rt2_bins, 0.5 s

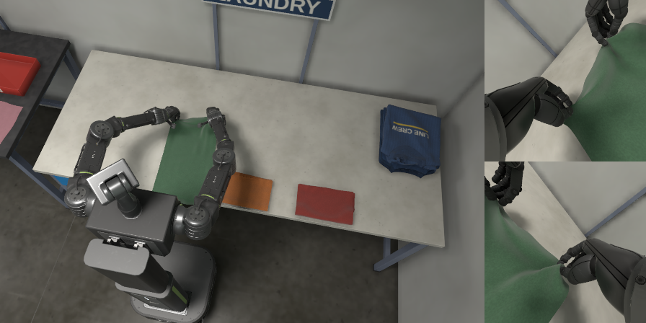R 726 -90 861, 10 4 -99, 92 38 11, 0, tips 13 42 101, 22 52 106, 3 42 102, -11 42 102, -23 43 92. L 691 86 860, 9 -2 -100, -97 24 -9, 0, tips 15 -37 101, 19 -51 106, 3 -49 104, -10 -44 103, -23 -45 92. Base. Camera -289 -410 2467, 45 6 -89, 18 -98 2

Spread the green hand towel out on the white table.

0 130 126 115 136 105 128 255 128 128 128 128 128 128 128 128 128 128 128 128 128 128 128 127 129 113 128 128 128 255 128 128 128 128 128 128 128 128 128 128 128 128 128 128 128 128 128 128
